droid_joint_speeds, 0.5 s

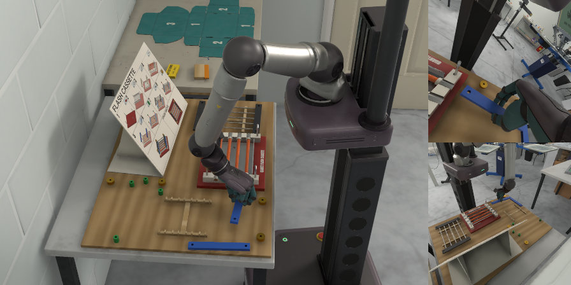R joints -37 65 -22 107 -126 -58 -8, 308 140 69, 0 0 -100, -94 33 0, 18, tips 15 28 125, 24 61 125, 7 62 125, -10 41 58, -21 40 53. Torso joints 799. Base. Camera 482 1424 1345, -6 -77 -63, -100 9 -1

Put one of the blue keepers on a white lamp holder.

[0.17, -0.23, -0.06, 0.25, 0.28, -0.03, 0.18, 0.96, -0.002, -0.001, 0.001, 0.000, 0.000, 0.000, 0.000, 0.000, 0.000, -0.002, 0.003, -0.004, -0.001, 0.002, -0.003, 0.000, 0.000, 0.000, 0.000]
